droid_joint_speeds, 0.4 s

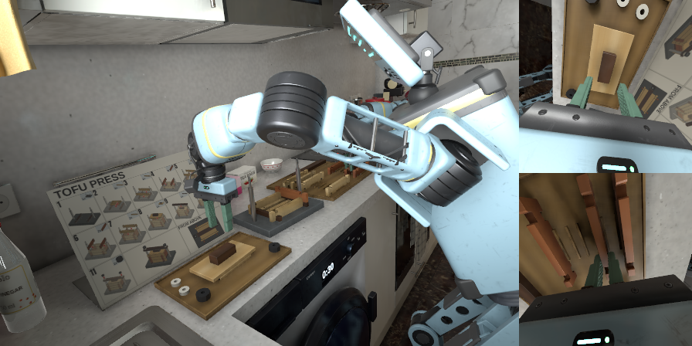R joints 141 80 -118 117 -87 86 -42, 407 -417 37, 0 0 -100, -98 21 1, 11. L joints -22 138 38 90 122 -73 109, 541 347 118, -1 1 -100, 99 -15 -1, 46. Torso joints 413. Base. Camera 70 908 459, 49 -82 -29, -87 -48 -11

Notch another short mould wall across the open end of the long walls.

[0.06, -0.04, 0.08, -0.01, 0.07, 0.13, 0.00, 1.00, 0.00, 0.00, 0.00, 0.00, 0.00, 0.00, 0.00, 0.58, 0.000, 0.000, 0.000, 0.000]
